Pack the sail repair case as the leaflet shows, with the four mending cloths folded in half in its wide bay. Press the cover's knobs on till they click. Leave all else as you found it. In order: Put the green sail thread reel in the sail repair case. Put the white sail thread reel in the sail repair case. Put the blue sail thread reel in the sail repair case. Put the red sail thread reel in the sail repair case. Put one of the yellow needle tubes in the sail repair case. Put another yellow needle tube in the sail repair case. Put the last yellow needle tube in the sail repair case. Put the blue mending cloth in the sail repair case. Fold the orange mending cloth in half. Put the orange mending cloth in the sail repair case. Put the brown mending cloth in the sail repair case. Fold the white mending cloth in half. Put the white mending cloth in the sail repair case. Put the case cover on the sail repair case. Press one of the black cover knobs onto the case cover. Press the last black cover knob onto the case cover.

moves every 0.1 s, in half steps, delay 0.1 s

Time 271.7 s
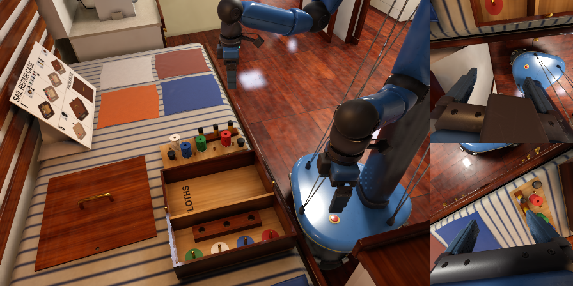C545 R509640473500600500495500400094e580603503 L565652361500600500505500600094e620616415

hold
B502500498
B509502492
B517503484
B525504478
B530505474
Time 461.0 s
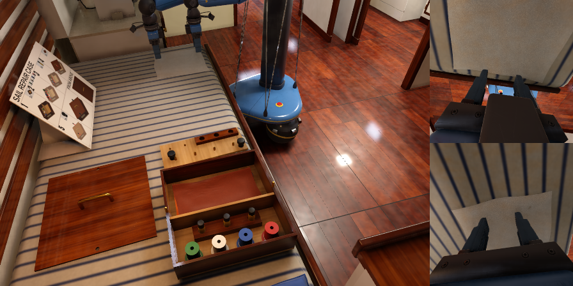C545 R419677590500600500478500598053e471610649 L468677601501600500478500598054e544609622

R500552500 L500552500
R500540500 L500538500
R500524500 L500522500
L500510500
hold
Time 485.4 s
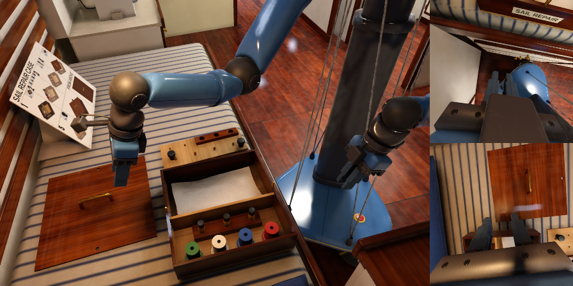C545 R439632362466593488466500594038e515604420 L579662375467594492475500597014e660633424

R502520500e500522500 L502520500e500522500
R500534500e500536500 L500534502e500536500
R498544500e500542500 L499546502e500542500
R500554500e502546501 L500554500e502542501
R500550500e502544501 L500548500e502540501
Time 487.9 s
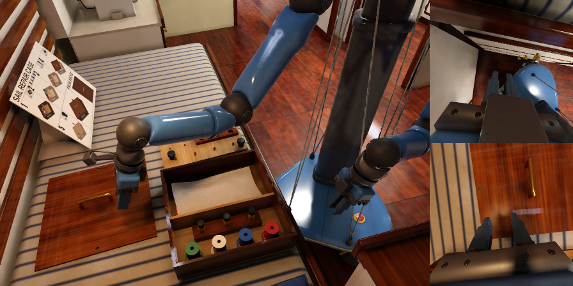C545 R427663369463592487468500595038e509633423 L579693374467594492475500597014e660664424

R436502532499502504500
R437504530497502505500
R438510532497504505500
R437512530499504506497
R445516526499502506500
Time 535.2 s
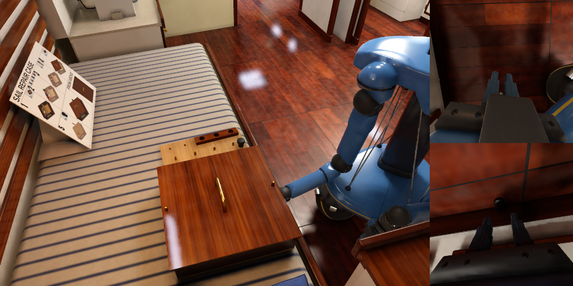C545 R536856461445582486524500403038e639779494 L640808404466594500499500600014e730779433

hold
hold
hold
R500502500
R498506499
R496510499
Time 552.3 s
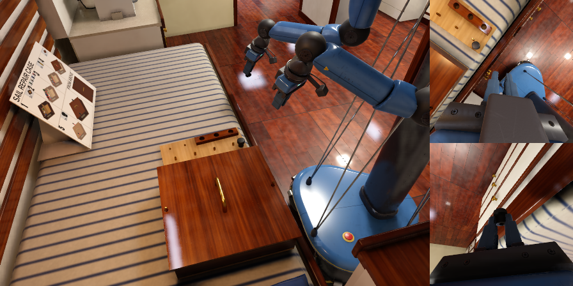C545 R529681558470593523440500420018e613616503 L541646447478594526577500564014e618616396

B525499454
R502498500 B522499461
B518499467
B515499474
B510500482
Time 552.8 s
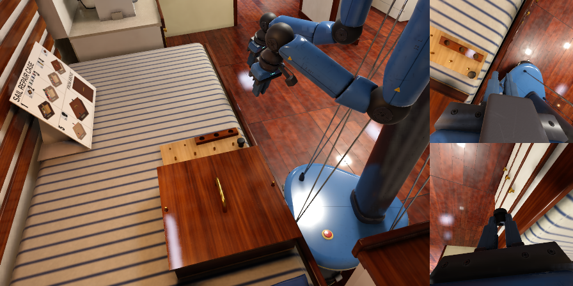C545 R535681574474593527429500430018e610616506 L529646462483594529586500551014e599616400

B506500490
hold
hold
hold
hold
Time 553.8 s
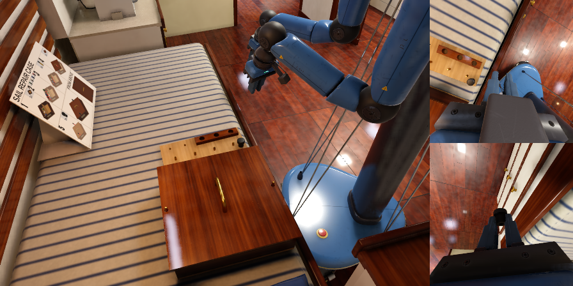C545 R533679572476595522425497434018e608616508 L527646464486593533586495551014e597616400

R467476440472506495500 L491500480517490486500
R466478438472506495500 L489500480517490486500
R466476438472508495500 L487500482517490486500
R468476436471508493500 L486500485517490486504
R468478438473506492500 L486500485518492487500
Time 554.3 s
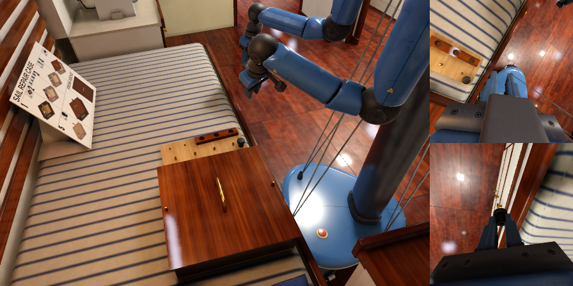C545 R524673556482598499421486441018e600615512 L524646459494588547579475556023e597616399

R470480437474506494500 L486500485518490487500
R470482437472508495500 L486500485517490486500
R472482437472508495500 L484500485515490486505
R474484436472506495500 L485500487515490486500
R472486437472506495500 L485500489517490486500
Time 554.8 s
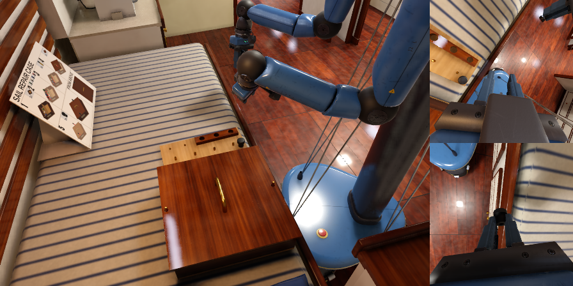C545 R516668538488596475416477451018e593614514 L520646455500580560569456558028e594616399

R474490436474508494500 L483500490517490486500
R475492434474508494500 L483500490518490487503
R478494435472506495500 L483500490516492488500
R478494435472506495500 L482502492512494491500
R478494435474508494500 L480502493510494491500
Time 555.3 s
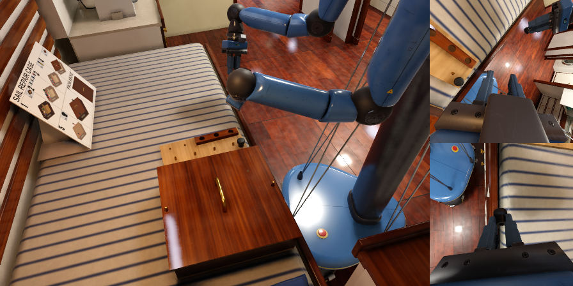C545 R509666520491587452412471464018e587612515 L515646452504569572557439555031e590616399

R478494435474508494500 L479504491510494491503
R478492435472508495500 L479504491512494491500
R478494435472508495500 L480506493512492491500
R478494435474506494500 L478506493510492491500
R478492437474506494500 L475506492510494491500
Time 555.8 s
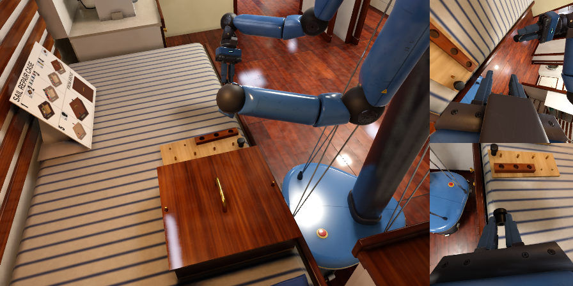C545 R503664502491573432407469478018e582611515 L509647450505560579548429551034e585615398

R480492437472508495500 L476508494512494491500
R482494434472508495500 L476508494512492491504
R480494435474508494500 L476510494510492489500
R482492434474508494500 L474510494510494489505
R482492436474508494500 L474510494512494491500
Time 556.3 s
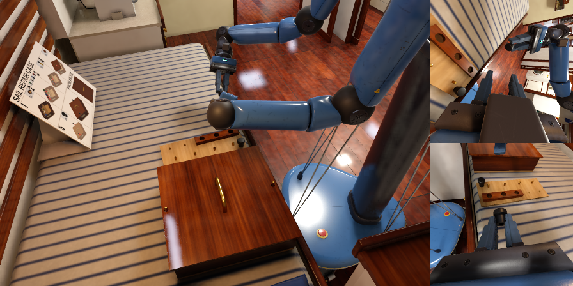C545 R497663484490554417405471492018e577609513 L502650448505551586538420546039e578613397

R482494436474506494500 L472510495512494491500
R482494436472506495500 L472510497510494491500
R484492436472508495500 L472510497510492491500
R486492442476508496500 L473510498510492491500
R490494449480506495500 L477510499509494494503
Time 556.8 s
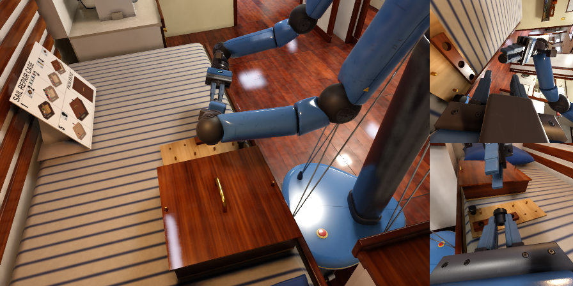C545 R493661466487532406403476505018e571607510 L495653447504541591527412538039e569610396

R493496463484504496500 L484506500507496494500
R496496474489504499500 L487504499
R497498488494502499500
L500500500500500500500
hold
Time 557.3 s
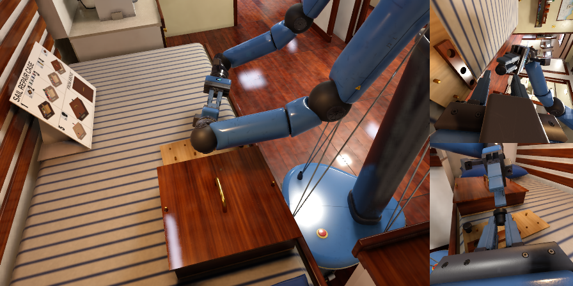C545 R491660459484522404403479511018e567605509 L491654447503537593523409535042e566609396

R502498500 L500500500
hold
hold
R500500500
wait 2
L500500502
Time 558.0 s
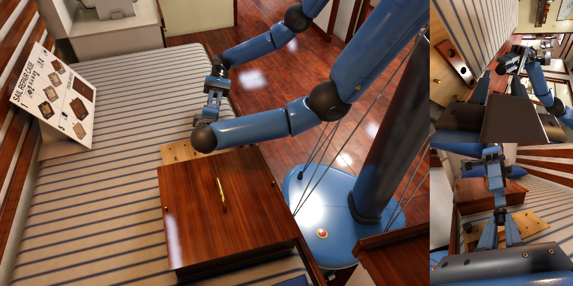C545 R491660459484522404403479511018e568605509 L491654447503537593523409535042e565609396

L501502504
L500502508
L500502510
L501504512
L503504512
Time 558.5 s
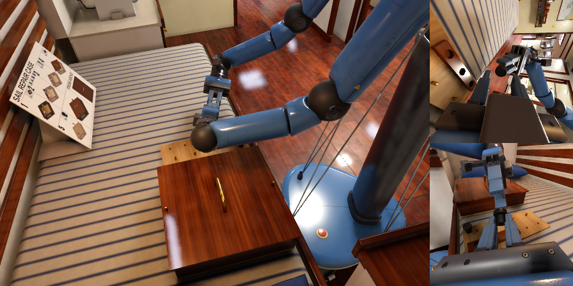C545 R491660459484522404403479511018e568605509 L491655449503537593523409535042e565609396

L500502510
L500504510
L500504510
L500504510
L500502510
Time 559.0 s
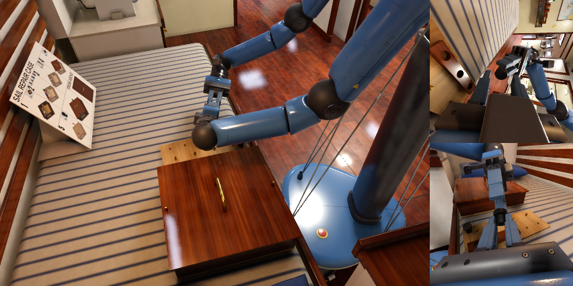C545 R491660459484522404403479511018e568605509 L491656452503537593523409535042e565609397

L500502510
L500504510500498500500
L500504510500498500497
L502504510
L500504510
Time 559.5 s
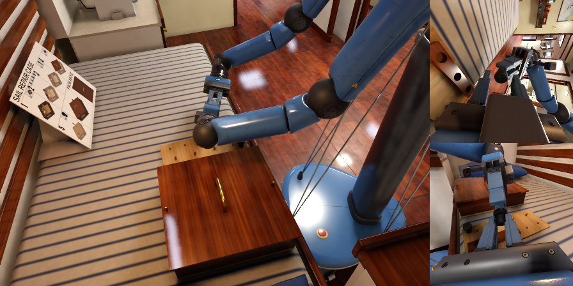C545 R491660459484522404403479511018e568605509 L491657455502537593523409535042e565609398

L501504512
L501504512
L500504510
L500502508
L502502508
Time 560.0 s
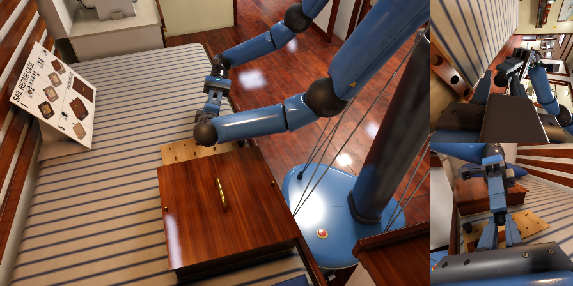C545 R491660459484522404403479511018e568605509 L491659458502537593523409535039e564608399

hold
hold
L500500500502500500496
hold
hold
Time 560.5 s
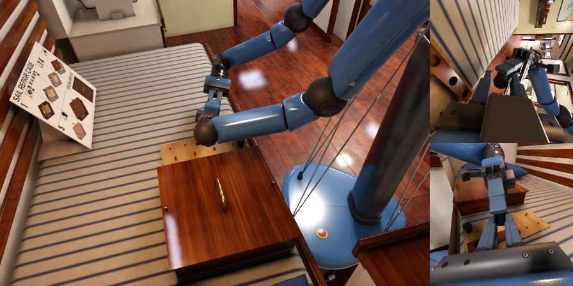C545 R491660459484522404403479511018e568605509 L491659459503536593523409535039e564608399

hold
L500498500500500500496
hold
L500500500500500502496
hold
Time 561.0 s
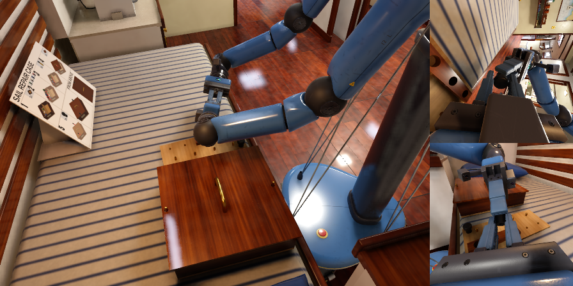C545 R491660459484522404403479511018e568605509 L491659458502536593523409534027e564608399

L502500500500500500496
hold
L500500500498500500496
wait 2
R500500500500500500522
hold
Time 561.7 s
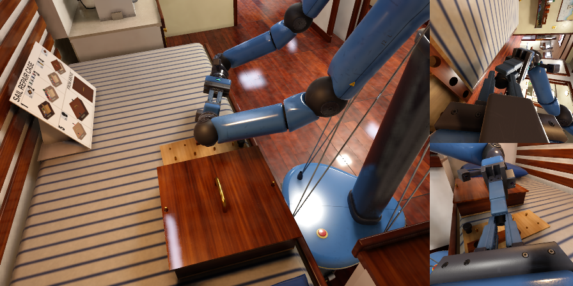C545 R491660459484522404403479511018e568605509 L491659458502536593524409535026e564608399

hold
hold
hold
hold
hold
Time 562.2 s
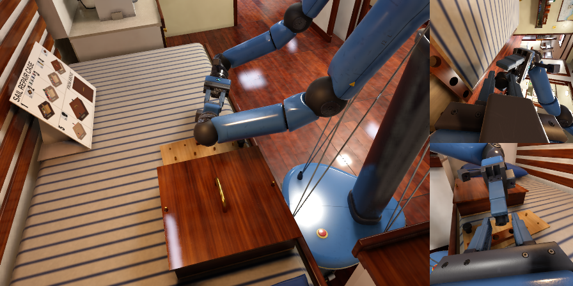C545 R491660459484522404403479511040e568605509 L491659458502537593524409535026e564608399

hold
R503496514 L502496493
R507492527 L502492483
R508490539502498501500 L499490471496500499500
R506490550507496502500 L497488464489498499500
R506492550511494503500 L494488458483498498500
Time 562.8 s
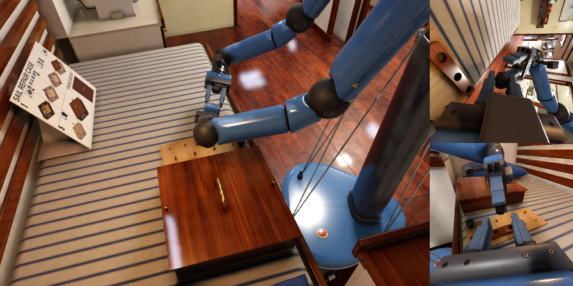C545 R492658467485524404403478509040e570606512 L491657453502540592523411539026e566609398

R505494546514492505500 L491490455477498499500
R503494545516490504500 L487492454475498500500
R502494543516490504500 L485492454475498498500
R504496540516492504500 L482490453475498498500
R503496538516492504500 L482490451473496498500
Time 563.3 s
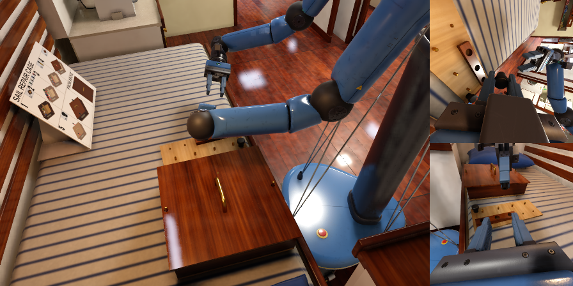C545 R493657479492537407404474498040e570606515 L487655440501560580521422558026e566609396

R503496536516490504500 L480492451473496498500
R502496534516490504500 L480492451475498498500
R502496534516492504500 L479494448475498498500
R502496534516492504500 L478496446475498500500
R502496533516490504500 L478496446473498500500
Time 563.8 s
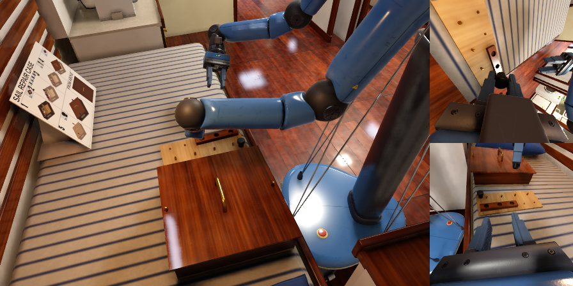C545 R494656489497550413405471486040e569605517 L482653426499577563518438576026e562607394

R503498530516490504500 L480498445473498498500
R503498530516492504500 L480500443477498497500
R504496532516492504500 L481502441479498499500
R504496532516492504500 L480502437479498499500
R505498530516492504500 L480502437479498499500
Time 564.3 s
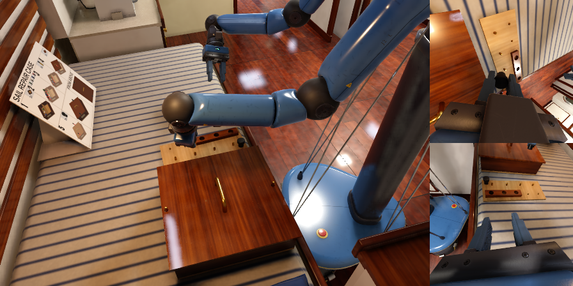C545 R495655498502562422408470474040e568604519 L476653410499589545516456588026e556604392

R505498530516492504500 L482502436479498499500
R505496530513492503500 L482502436482498500500
R505496528513492503500 L482502436482498500500
R504498526514492505500 L480500437481496498500
R506498523514492505500 L482500436481498498500
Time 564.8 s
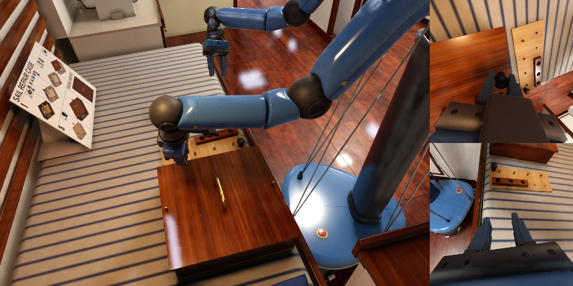C545 R496655506505572431412470463040e568604520 L471654392499596528513472595026e550600389

R508498523513492503500 L482500436482498500500
R508498523513492503500 L482502436482498500500
R507498521513494503500 L482502436483498498500
R507498519511494503500 L482500436483498498500
R507498519511492503500 L482500436484498500500
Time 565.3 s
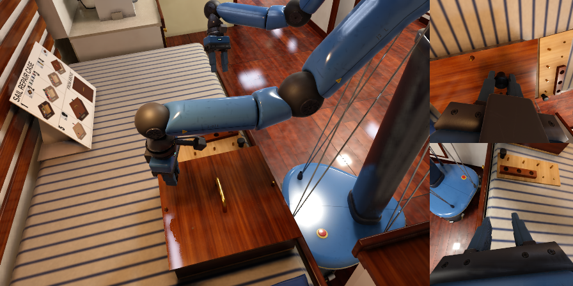C545 R498654512506580440416472454040e569605520 L466654374500599512511488599026e544595385

R506498517511494503500 L483500440484498500500
R505498513511494503500 L485500448485500499500
R504500509 L490500461490500500500
R503500505504498501500 L494500475494498501500
L497500488
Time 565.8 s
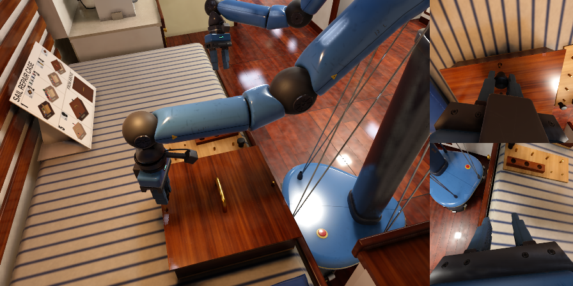C545 R499654515507585447418474448040e571605519 L462655362500600501510499599026e539590381

L499498496498500500500
hold
hold
L500500502
L499504502
L499508502
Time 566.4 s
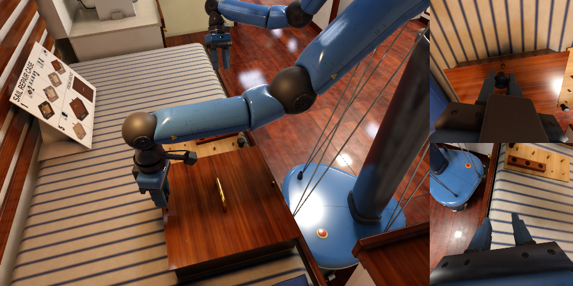C545 R499654515507585448418475448040e571605519 L462655362500600500510500599026e539590381

L497508503
L497508503
L499510502
L500512502
L500510500
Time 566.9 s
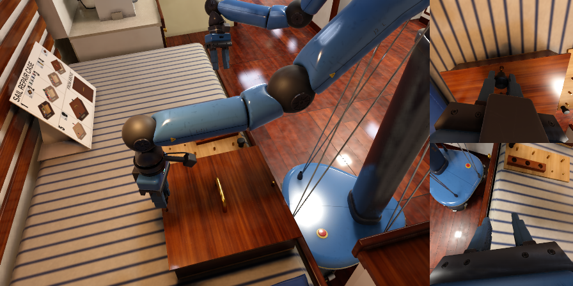C545 R499654515507585448418474448040e571605519 L461658362500600500510500599026e538589381

L500510500
L500510500
L500510500
L502510500
L502510500
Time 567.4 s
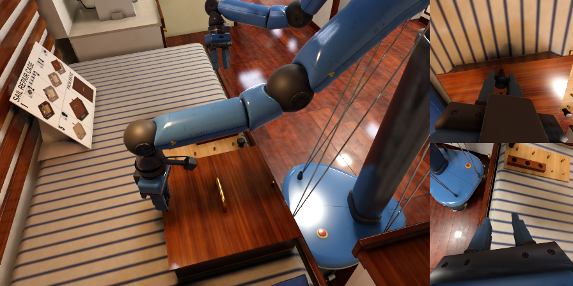C545 R499654515507585448418474448040e571605519 L461661362500600500510500599026e538589381

L500510500
L500508500
L500508500
L500508500
L500508500
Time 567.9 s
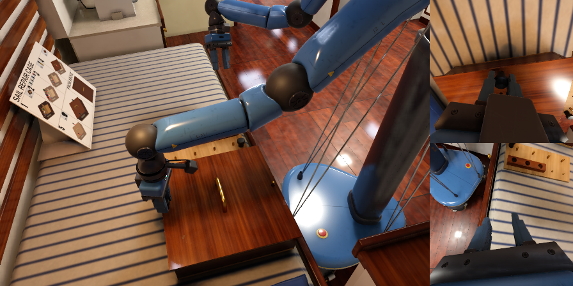C545 R499654515507585448418474448040e571605519 L461664362500600500510500599026e537588381

L500506500
L500506500
L500508500
L500506500
L500506500
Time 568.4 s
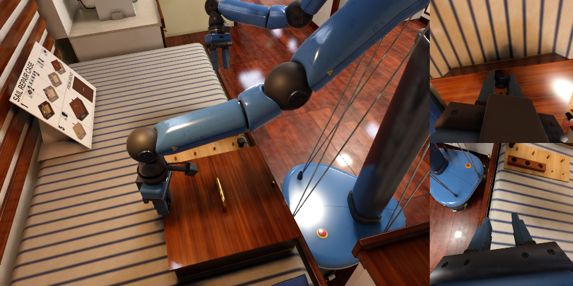C545 R499654515507585448418474448040e571605519 L461666362500600500510500599026e536587381

L500500500
hold
L500500500
hold
hold
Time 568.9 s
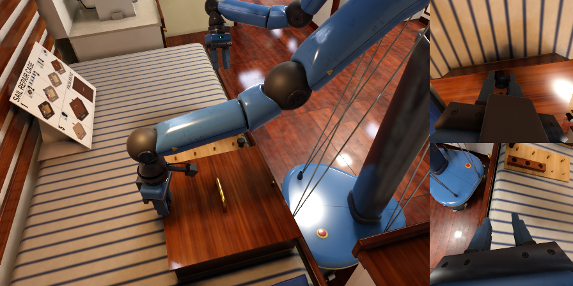C545 R499654515507585448418474448040e571605519 L461666362500600500510500599026e536587381

hold
L502502500500500500492
L502508500
L502512500
L502518500
L502522500
L502524500
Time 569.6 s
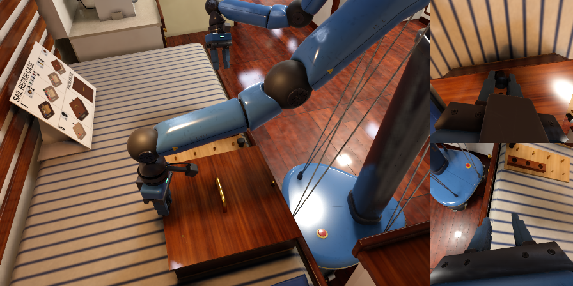C545 R500654515507585447419474448040e571605519 L461666362499600500510500599026e535586381

hold
L502526500
hold
hold
hold
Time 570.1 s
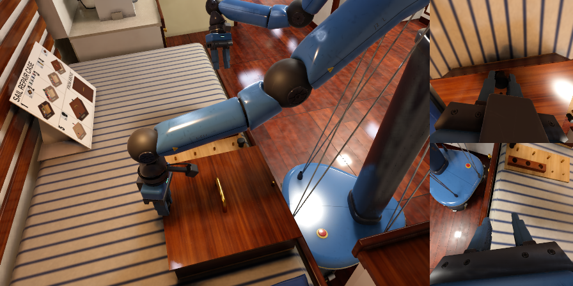C545 R500654515507585447419474448040e571605519 L461666362500600500510500599026e535586380

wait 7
L500522500
hold
L500520500
hold
L500518500
hold
L500516500
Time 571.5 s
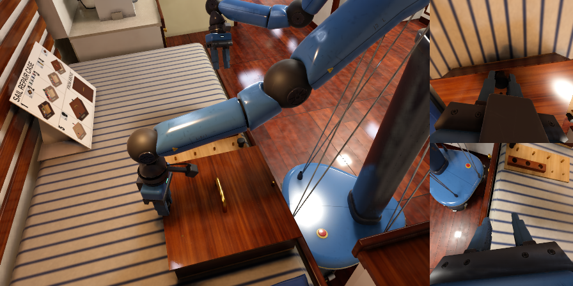C545 R500654515507585447419474448040e571605519 L461666362500600501510499599026e535586380

hold
L500514500
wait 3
L500510500
L500508500
L500504500
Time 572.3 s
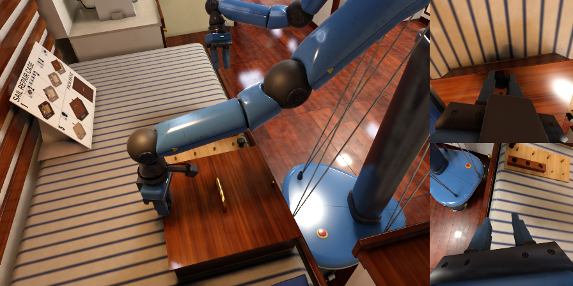C545 R499654515507585448418474448040e571605519 L461666362500600501510499599026e536587381

L500502500
L500500500
L500498500
L500496500
L500494500
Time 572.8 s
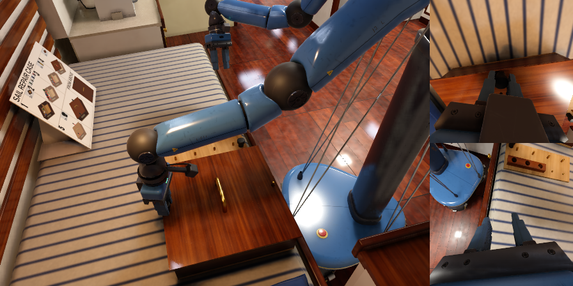C545 R499654515507585448418475448040e571605519 L461666362500600501510499599026e537587381

hold
hold
L502498500
hold
hold
hold
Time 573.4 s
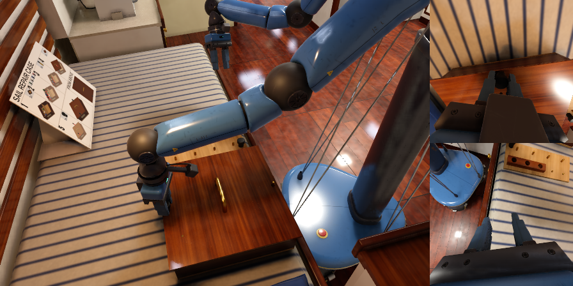C545 R499654515507585448418475448040e571605519 L461666362500600500510500599026e537587381

hold
hold
hold
hold
L500498500500500500516
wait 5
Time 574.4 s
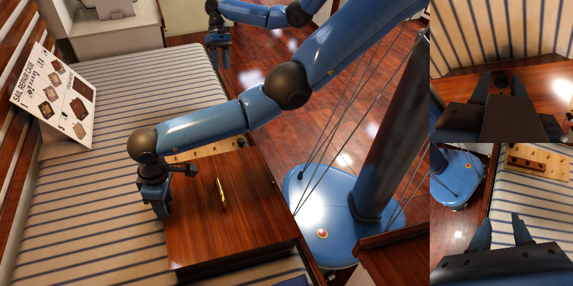C545 R499654515507585448418475448040e571605519 L461666362500600500510500599042e536587381

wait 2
L502480501
L505460505500500498500
L517458527
L531468550
L541484566
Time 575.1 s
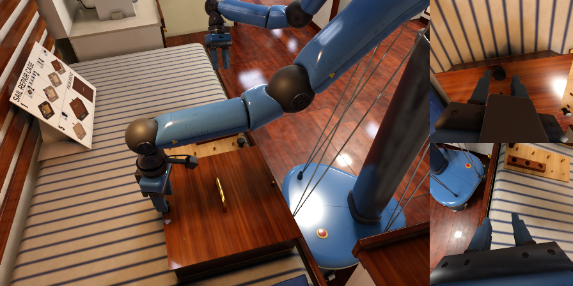C545 R499654515507585448418475448040e571605519 L464659366501600500510500599042e543594385

L545494575
L548500579
L548500577
L547500575
L548500577
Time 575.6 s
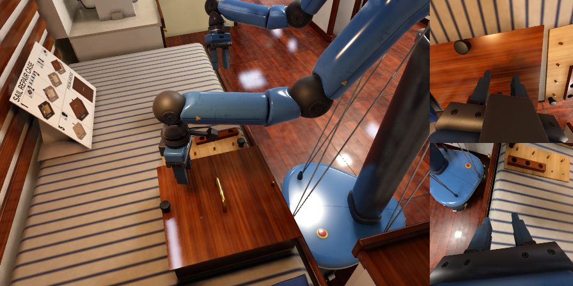C545 R499654515507585448418475448040e571605519 L476657386500600500510500599042e557605394

L548500577
L549500574
L551502574
L551502574
L553506571
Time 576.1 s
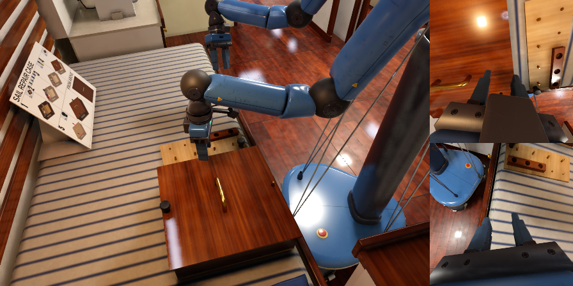C545 R499654515507585448418475448040e571605519 L490657407500600500510500599042e569610401

L554508569
L556512569
L556516569
L556522567
L553526563
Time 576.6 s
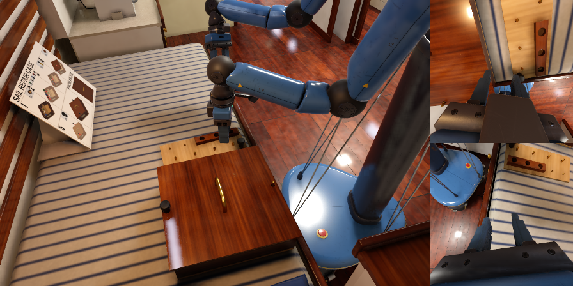C545 R499654515507585448418475448040e571605519 L505660426500600500510500599042e581614404

L544534555
L536540545
L526538529
L514528517
L506514509
